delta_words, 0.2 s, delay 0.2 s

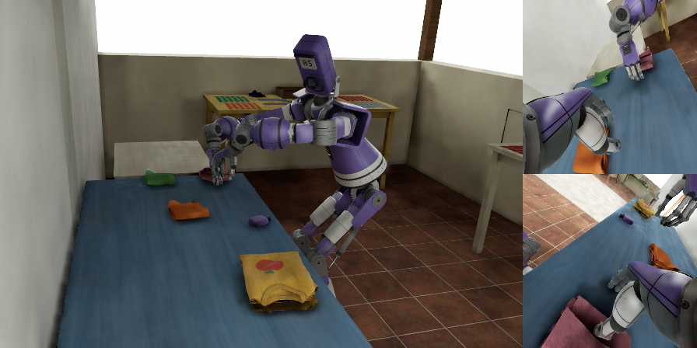R -168 734 2049, -4 99 14, 27 15 -95, 73, tips 15 3 125, 21 90 126, 4 92 125, -12 90 122. L -112 618 1753, 0 100 0, 74 0 -68, 36, tips 14 -21 124, 21 -72 125, 4 -72 126, -13 -73 121. Base. Camera 1560, 1 32 95, 100 -5 0

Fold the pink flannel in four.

R left 3 up 1 away 5 close 12t500505499i500493500m500492500r500494500 L right 0 open 1t500500500i500500500m500500500r500501500 B500500500
